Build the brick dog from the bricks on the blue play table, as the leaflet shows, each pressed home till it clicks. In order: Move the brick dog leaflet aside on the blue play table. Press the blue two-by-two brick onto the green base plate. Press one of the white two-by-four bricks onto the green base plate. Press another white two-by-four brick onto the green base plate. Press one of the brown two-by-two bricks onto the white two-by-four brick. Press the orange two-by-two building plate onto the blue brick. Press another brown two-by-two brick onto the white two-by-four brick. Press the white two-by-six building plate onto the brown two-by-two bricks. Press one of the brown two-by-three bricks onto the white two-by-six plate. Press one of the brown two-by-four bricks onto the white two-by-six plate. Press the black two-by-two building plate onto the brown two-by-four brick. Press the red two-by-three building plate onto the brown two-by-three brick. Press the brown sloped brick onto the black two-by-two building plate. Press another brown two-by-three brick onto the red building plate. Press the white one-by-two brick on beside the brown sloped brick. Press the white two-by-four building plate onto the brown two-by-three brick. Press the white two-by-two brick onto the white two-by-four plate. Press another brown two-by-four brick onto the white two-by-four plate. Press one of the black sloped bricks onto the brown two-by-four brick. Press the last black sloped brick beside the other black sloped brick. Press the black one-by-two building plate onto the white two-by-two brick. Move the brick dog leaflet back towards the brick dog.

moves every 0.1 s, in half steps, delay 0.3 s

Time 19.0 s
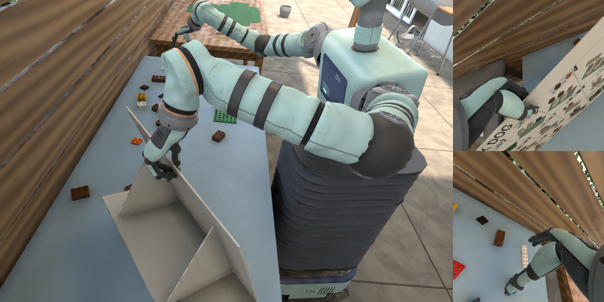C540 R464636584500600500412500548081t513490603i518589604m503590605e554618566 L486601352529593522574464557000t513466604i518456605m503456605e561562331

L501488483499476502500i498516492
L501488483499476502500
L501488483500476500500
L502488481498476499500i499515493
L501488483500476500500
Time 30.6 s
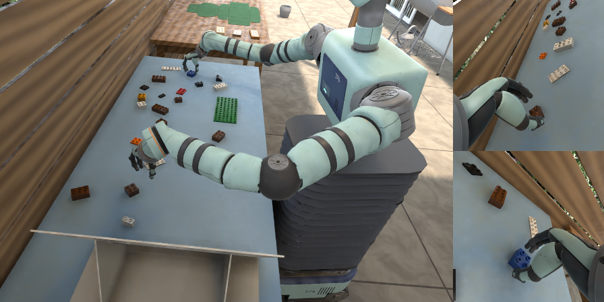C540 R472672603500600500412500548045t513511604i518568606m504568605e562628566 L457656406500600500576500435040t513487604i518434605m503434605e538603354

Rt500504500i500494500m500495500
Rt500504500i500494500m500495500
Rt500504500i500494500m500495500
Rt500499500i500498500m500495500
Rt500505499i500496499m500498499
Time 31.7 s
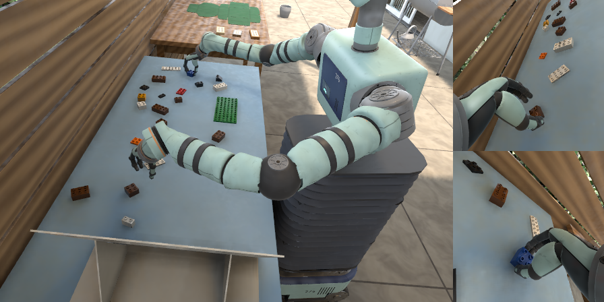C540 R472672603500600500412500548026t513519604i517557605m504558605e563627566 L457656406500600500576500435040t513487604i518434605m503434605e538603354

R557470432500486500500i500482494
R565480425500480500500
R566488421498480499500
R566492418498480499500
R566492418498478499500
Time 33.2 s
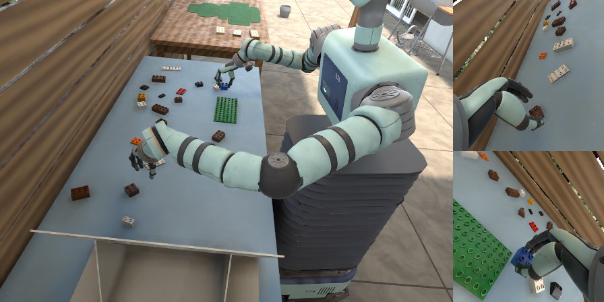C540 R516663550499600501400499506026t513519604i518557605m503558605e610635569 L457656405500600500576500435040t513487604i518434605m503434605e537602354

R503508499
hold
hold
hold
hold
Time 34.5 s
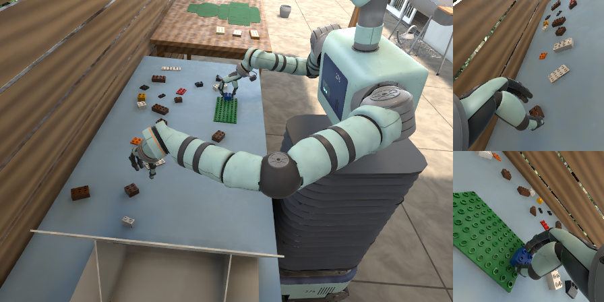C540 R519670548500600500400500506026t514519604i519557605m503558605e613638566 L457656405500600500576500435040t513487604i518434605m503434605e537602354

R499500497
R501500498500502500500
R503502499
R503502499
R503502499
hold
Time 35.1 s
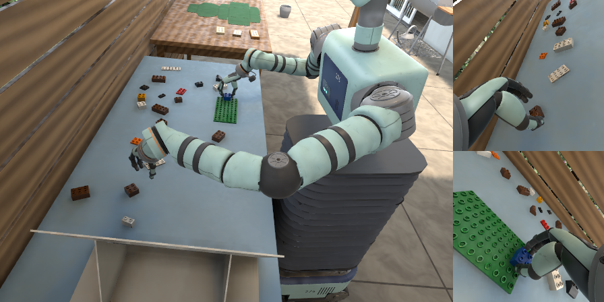C540 R518671548500600500400500507026t514519604i519557605m503558605e612639566 L457656405500600500576500435040t513487604i518434605m503434605e537602354

hold
R503504499t502528490i498481494m501491497
R503508499t502529490m501490497
R502512501i499481493
R502516501
R502516501
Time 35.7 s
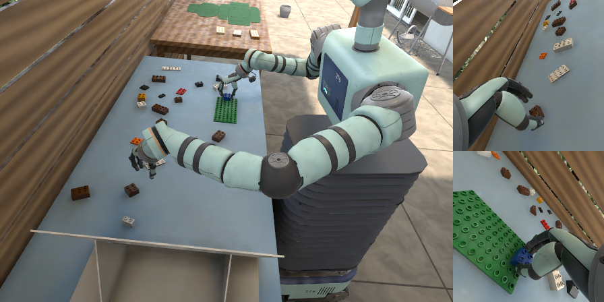C540 R518671547500600500400500507026t513519604i517557605m504558605e612639565 L457656405500600500576500435040t513487604i518434605m503434605e537602354

R502518501
hold
hold
hold
hold
R502508501
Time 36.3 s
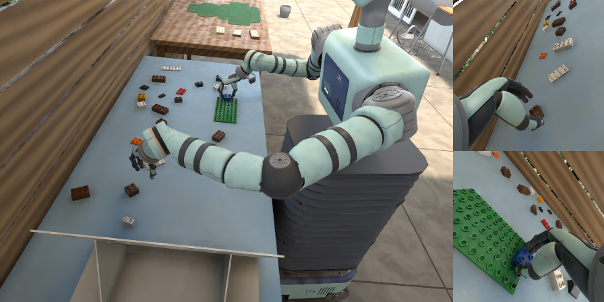C540 R518672548499600500400499507026t513519604i518556605m504557605e612640565 L457656405500600500576500435040t513487604i518434605m503434605e537602354

R502500501t502523493i499486496m500493498
R502500501t501508498i499495499m500497499
Rt500499500i500501500m500501500
Rt500499500i500501500
Rt500499500i500502500m500502500
Rt500499500i500502500m500502500
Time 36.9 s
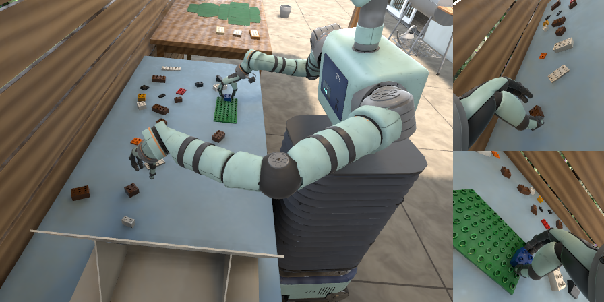C540 R518672548500600500400500507028t513517604i518557605m504558605e612639565 L457656405500600500576500435040t513487604i518434605m503434605e537602354

R503498499t500495500i500506500m500506500
Rt500494500i500508500m500507500
Rt500496500i500506500
Rt500499500
R503494499
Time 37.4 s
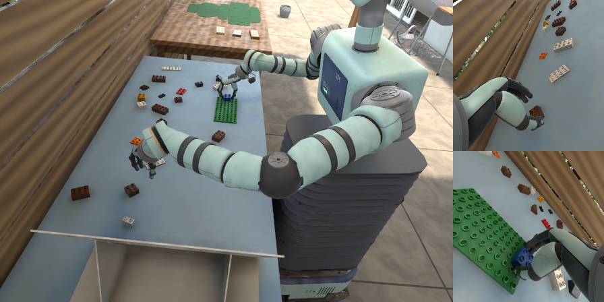C540 R518673548500600500400500507038t513513604i518563605m504563605e612639565 L457656405500600500576500435040t513487604i518434605m503434605e537602354

R503486499i499500500
R502476501
R501468507500502500500
R503466512500506500500t500499500i500502500m500502500
R506474520500516500500
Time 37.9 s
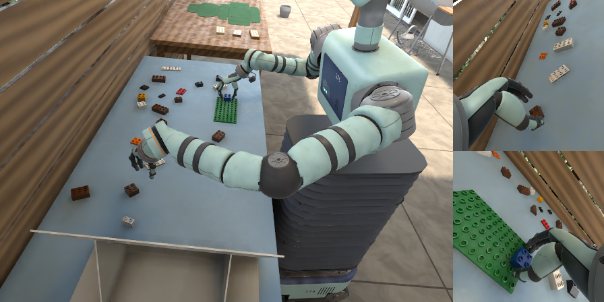C540 R518670548500600500400500507042t513512604i518566605m504566605e612638566 L457656405500600500576500435040t513487604i518434605m503434605e537602354

R507484528500526500500
R506490529500532500500t500499500e498514490
R506492529500534500500
R507494532502534501500
R507494532502534501500
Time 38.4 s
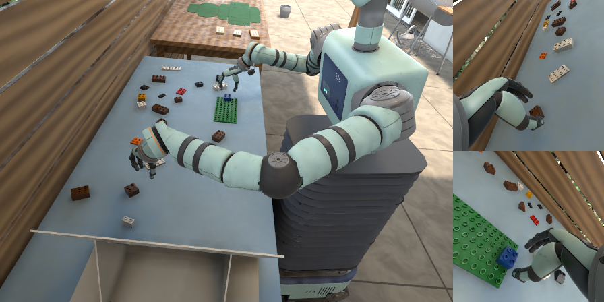C540 R519665554500600499403500525045t513511604i518568605m504568605e612637567 L457656405500600500576500435040t513487604i518434605m503434605e537602354

R507494532500536500500
R505494531500536500500
R505496531503534499500
R507496532503534499500
R508496530500534500500
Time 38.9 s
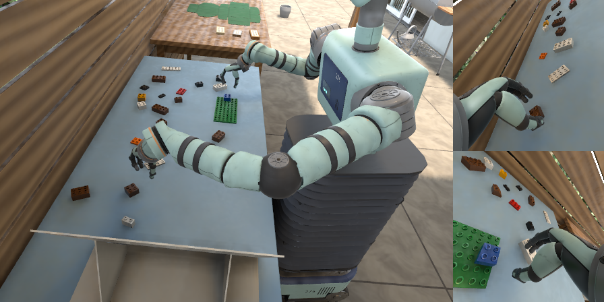C540 R520664563500600499417500555045t513510604i518568605m504568605e611640565 L457656405500600500576500435040t513487604i518434605m503434605e537602354

R507496528500532500500
R505496527500526500500
R504496524502520501500
R506496520503514499500
R505496518
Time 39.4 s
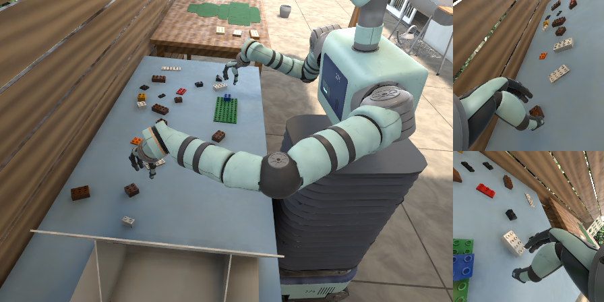C540 R521664572500600499437500578045t513510604i518568605m504568605e607643563 L457656405500600500576500435040t513487604i518434605m503434605e537602354

R503496508500502500500
hold
hold
B501500500
B509500500
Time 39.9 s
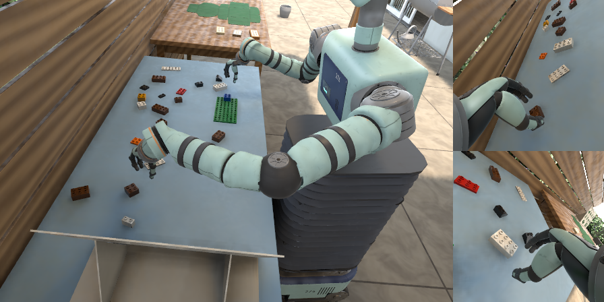C540 R522664575500600500442500582045t513510604i518568605m504568605e606643563 L457656405500600500576500435040t513487604i518434605m503434605e537602354

B521501500
B528501501
B525500501
B514500500
R513492502
hold
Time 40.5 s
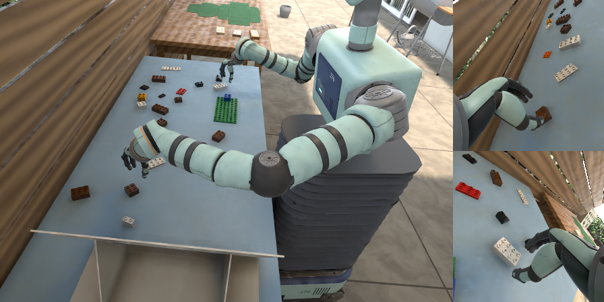C540 R512664574500600500442500582045t513510604i518568605m504568605e596643562 L448657404500600500576500435040t513487604i518434605m503434605e527602353

hold
hold
hold
hold
hold
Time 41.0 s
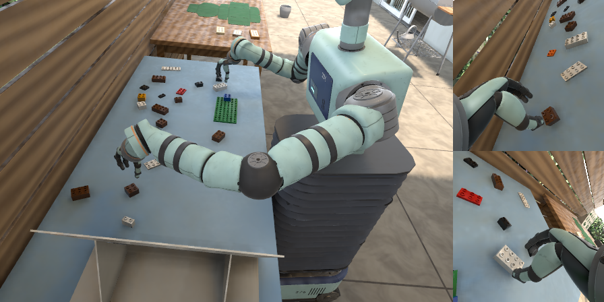C540 R512663574499600500442500582045t513510604i518568605m504568605e595643561 L447655404499600500576500435040t513487604i518434605m503434605e526602353

hold
hold
R499506497
R497516496
R499524497
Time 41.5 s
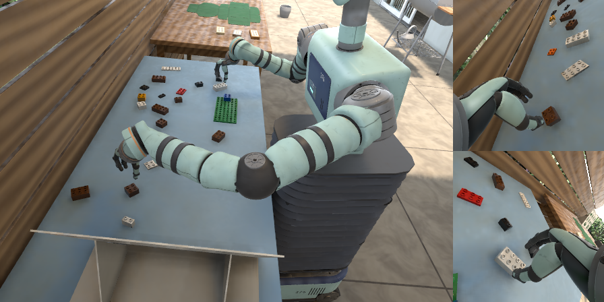C540 R511664574500600500442500582045t513510604i518568605m504568605e595643561 L446656404500600500576500435040t513487604i518434605m503434605e526602353

R501526498
R503524499
R503522499t500503500i500497500m500498500
R503516499t500506500i500495500m500495500
R501508498
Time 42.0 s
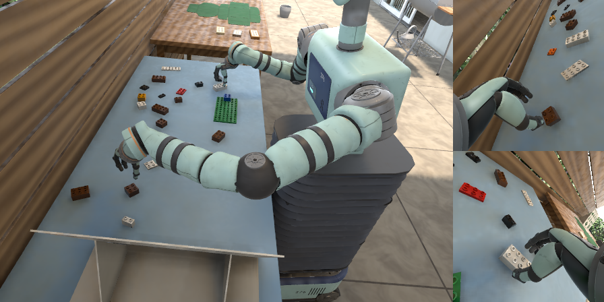C540 R510670574500600500442500582045t513510604i518568605m504568605e597644560 L446656404500600500576500435040t513487604i518434605m503434605e526602353

R501502498t500505500i500495500m500496500
Rt500504500i500496500m500496500
Rt500504500i500496500m500496500
Rt500504500i500496500m500496500
Rt500504500i500496500m500496500
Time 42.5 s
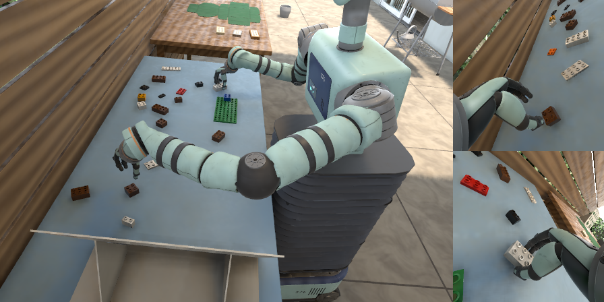C540 R510673574500600500442500582034t513516604i518562605m504563605e597645559 L446656404500600500576500435040t513487604i518434605m503434605e526602353

Rt500501500i500499500m500501500
R503494499t501510498i500495499m500498499
R503484499t501520494i500489497m500495498
R501472498t502526491i499484495m500492497
R502462492500494500500t502524492m500492498
R505458485500484500500i499483494m500490497
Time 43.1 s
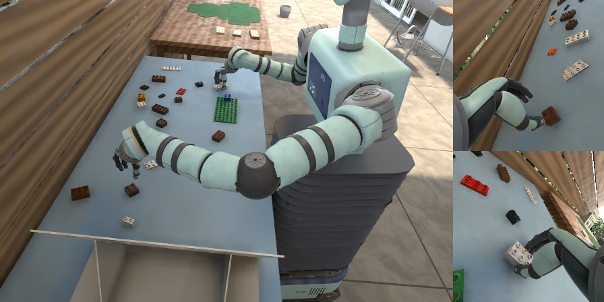C540 R510673574500600500442500582028t513519604i518559605m504560605e597645560 L446656404500600500576500435040t513487604i518434605m503434605e526602353

R506464478500476500500
R506476478500468500500t503524492i500483495
R505484480500464500500
R505486480500464500500
R505488480500464500500
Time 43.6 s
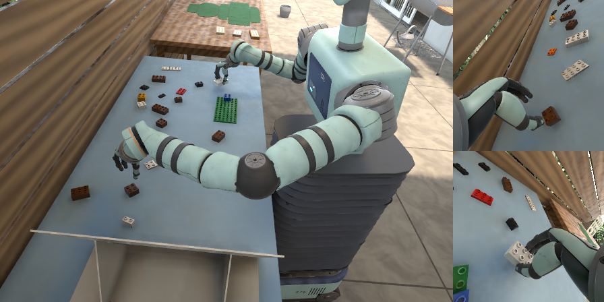C540 R511664570500600500429500570026t513520604i517558605m504559605e599641563 L446656404500600500576500435040t513487604i518434605m503434605e526602353

R505490480500464500500
R505492480500464500500
R506492478500464500500
R506492478499464502500
R505492480497464501500
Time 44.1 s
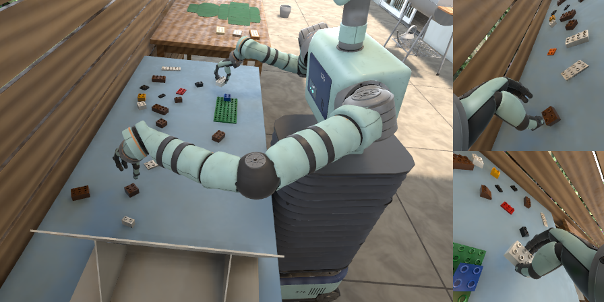C540 R512662565500600501411500545026t513520604i518558605m504559605e604636566 L446656404500600500576500435040t513487604i518434605m503434605e526602353

R503492479498464499500
R506494478500464500500
R505494480500462500500
R505494480500462500500
R506496478500464500500
